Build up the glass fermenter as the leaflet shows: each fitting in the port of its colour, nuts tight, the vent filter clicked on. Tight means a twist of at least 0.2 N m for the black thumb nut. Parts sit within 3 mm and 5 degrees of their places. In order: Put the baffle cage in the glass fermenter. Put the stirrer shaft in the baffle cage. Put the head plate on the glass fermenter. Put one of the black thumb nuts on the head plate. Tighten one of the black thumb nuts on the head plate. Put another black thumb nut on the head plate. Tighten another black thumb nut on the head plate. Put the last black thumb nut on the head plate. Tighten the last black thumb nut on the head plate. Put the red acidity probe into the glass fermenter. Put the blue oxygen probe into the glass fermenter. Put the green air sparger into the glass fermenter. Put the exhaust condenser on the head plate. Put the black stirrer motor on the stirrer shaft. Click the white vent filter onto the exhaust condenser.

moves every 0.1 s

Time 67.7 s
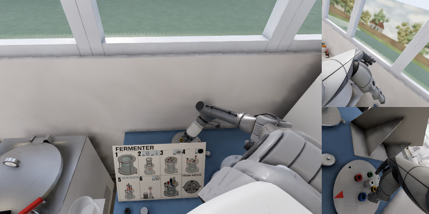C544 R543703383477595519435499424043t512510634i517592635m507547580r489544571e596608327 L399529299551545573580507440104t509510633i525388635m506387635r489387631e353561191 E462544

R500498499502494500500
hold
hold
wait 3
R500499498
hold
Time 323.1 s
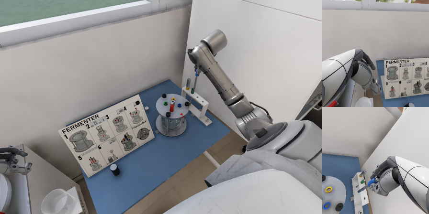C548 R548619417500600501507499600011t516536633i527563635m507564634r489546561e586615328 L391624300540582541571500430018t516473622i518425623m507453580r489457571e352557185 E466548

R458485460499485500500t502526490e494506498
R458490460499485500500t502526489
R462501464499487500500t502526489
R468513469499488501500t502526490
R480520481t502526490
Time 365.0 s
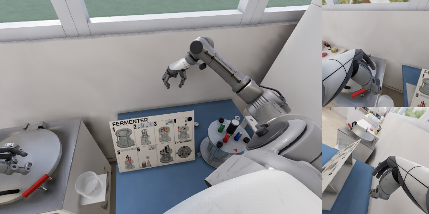C549 R518630401499600499400499505044t514521634i526581635m507581635r489543571e596600331 L391624300540582541571500430018t516473622i518425623m507453580r489457571e351557187 E466548

B519484551
B514488538
B509492524
hold
hold
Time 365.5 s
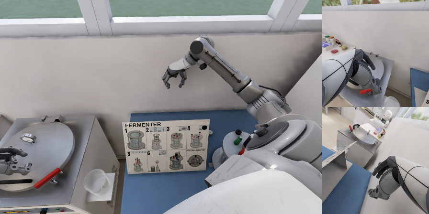C549 R519630401499600499400499505044t514521634i526581635m507581635r489543571e594600334 L391624300540582541571500430018t516473622i518425623m507453580r489457571e353557184 E466548

hold
hold
hold
hold
hold
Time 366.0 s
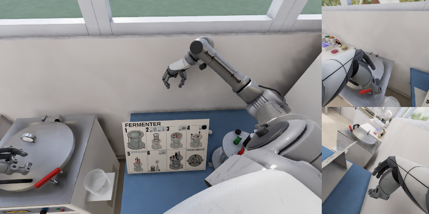C549 R518630401499600499400499505044t514521634i526581635m507581635r489543571e594600335 L391624300540582541571500430018t516473622i518425623m507453580r489457571e352557185 E466548

hold
hold
hold
hold
E487502
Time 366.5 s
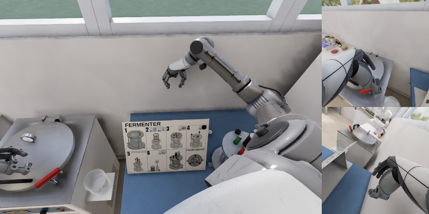C548 R518630401499600499400499505044t514521634i526581635m507581635r489543571e593600335 L391624300540582541572500430018t516473622i518425623m507453580r489457571e352557185 E466548

E461505
E428509
E404513
E398514
E415511
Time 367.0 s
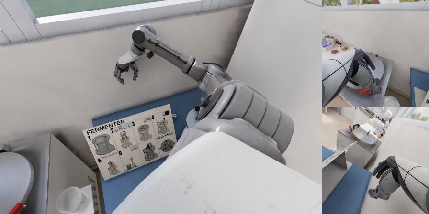C551 R451629396499600498406499467044t514521634i526581635m507581635r489543571e546599363 L372623254521582553593500462018t516473622i518425623m507453580r489457571e380556133 E444551

E446507
hold
hold
hold
hold
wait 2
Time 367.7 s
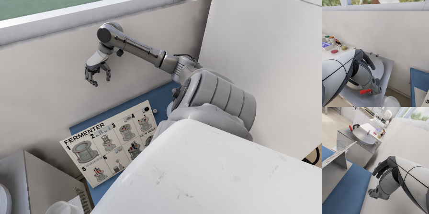C552 R429628388499600498411499454044t514521634i526581635m507581635r489543571e527599368 L370622236514582555597500475018t516473622i518425623m507453580r489457571e394556118 E436552

R507490500500498500500
R516484502500496500500
R533491506500492500500
R547505509500489500500
R555516510500487500500
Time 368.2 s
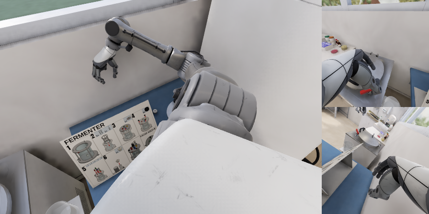C552 R441626390499600499416499445044t514521634i526581635m507581635r489543571e536595369 L370623236514582555597500475018t516473622i518425623m507453580r489457571e394556118 E436552

R556522511500487500500
R554525510500487499500
R553526510501486499500
R551528509501487499500
R549531509500488499500
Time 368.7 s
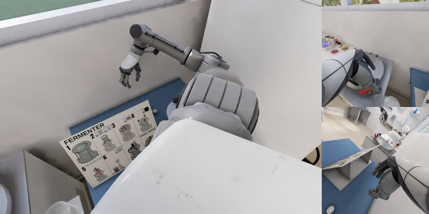C552 R467638396499600500431499428044t514521634i526581635m507581635r489543571e552595365 L370623236514582555597500475018t516473622i518425623m507453580r489457571e394556118 E436552

R546537508500489499500
R541542508500490499500
R533548506501491499500
R525552504501493499500
R516556502501496499500
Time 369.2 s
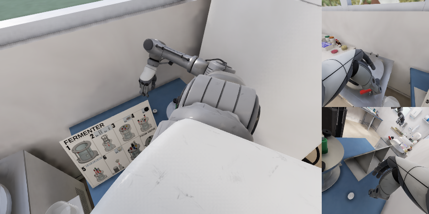C552 R486661400499600499444499417044t514521634i526581635m507581635r489543571e555599360 L370622236514582555597500475018t516473622i518425623m507453580r489457571e393556118 E436552

R510557500501498499500
R505555499
R502552499
R500541499501500500500
R500528498
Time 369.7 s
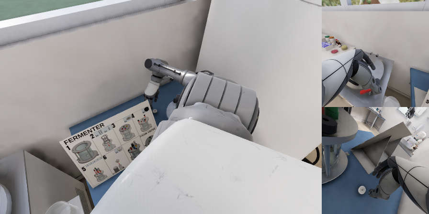C552 R489688400500600499446499416044t514521634i526581635m507581635r489543571e546609357 L370622236514582555597500475018t516473622i518425623m507453580r489457571e393556118 E436552

R500514498
R500504499
hold
hold
hold
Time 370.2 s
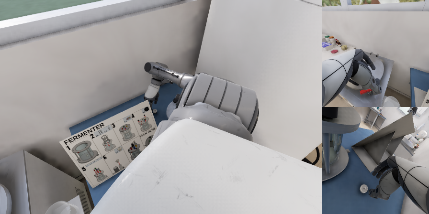C552 R489692400500600500446500416044t514521634i526581635m507581635r489543571e544611357 L370622236514582555597500475018t516473622i518425623m507453580r489457571e393556118 E436552

R503508501
R506518502
R507526503
R505526502
R504523501
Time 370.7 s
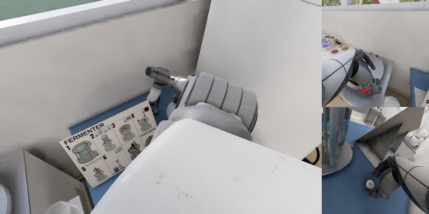C552 R491702402500600499446499416044t514521634i526581635m507581635r489543571e537613357 L370622236514582555597500475018t516473622i518425623m507453580r489457571e393556118 E436552

R502518499t500501500i500499500m500498500
R501510499t501504500i500495500m500495500
Rm500495500
Rt501504500i500495500m500495500
R501499499t501503500i500495500m500495500
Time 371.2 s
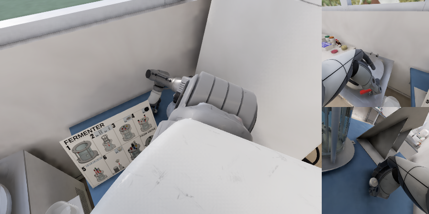C552 R492707402500600500446500416034t514525634i526575635m507575635r489543571e532614357 L370622236514582555597500475018t516473622i518425623m507453580r489457571e393556118 E436552

Rt501503500m500495500
Rt501503500i500495500m500495500
R500499499t501503500i500495500m500495500
Rt501503500i500495500m500495500
R500497499t500499500i500495500m500495500
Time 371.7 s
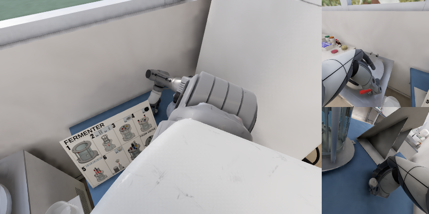C552 R492707402500600500446500416025t515527634i526569636m507568636r489543571e532614357 L370623236514582555597500475018t516473622i518425623m507453580r489457571e394556118 E436552

R500488499t500506499i499498499m500497499
R501476499t502519495i498493497m500493496r500501498
R501461499t503531490i498489496m499489494r500500497
R501450499t503531489i498487496m499487494r500500497
R501443499t503530489i498485495m499486494r500500497
